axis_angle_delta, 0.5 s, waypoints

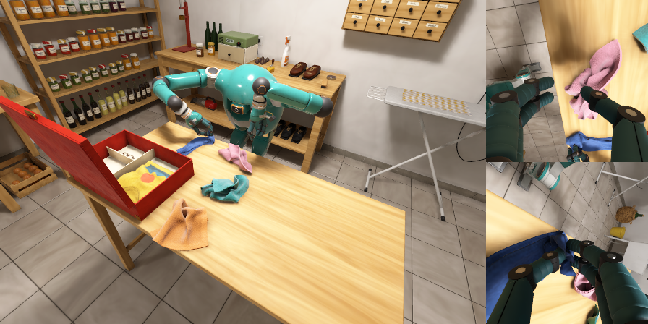R 436 -10 46, -40 55 -73, -43 59 68, 0, tips 0 -8 146, 12 7 148, -12 6 148. L 443 273 139, -1 -1 -100, 99 -17 -1, 35, tips 0 27 145, 12 -25 147, -12 -26 147. Base. Camera 1271 660 714, -68 -37 -63, -51 86 5

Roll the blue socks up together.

right position: 0.4 -0.4 -0.3; rotation: 0.77 0.63 -0.09 6.6; thumb: 0.0 1.7 -0.8; index: 0.0 -1.5 -0.7; middle: 0.0 -1.6 -0.7
left position: 0.0 0.0 0.0; gripper: 3.5; thumb: 0.0 0.0 0.0; index: 0.0 0.0 0.0; middle: 0.0 0.0 0.0
base: 0.0 0.0 0.0
